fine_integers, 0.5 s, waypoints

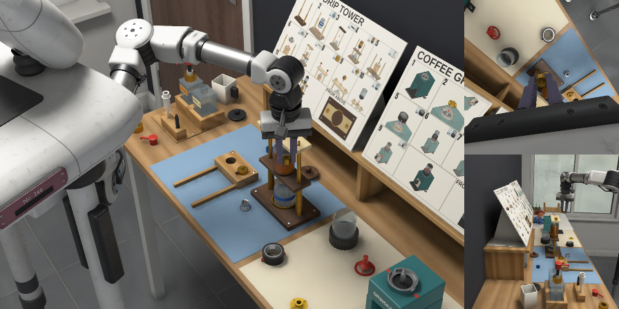R 631 -211 265, 0 -1 -100, -66 75 0, 18. Camera -439 -973 1329, 59 51 -62, 62 -78 -5
63104,-21058,26452,11093,-29310,102,1817

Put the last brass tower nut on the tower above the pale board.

70379,-19264,28150,19258,-24794,4,37
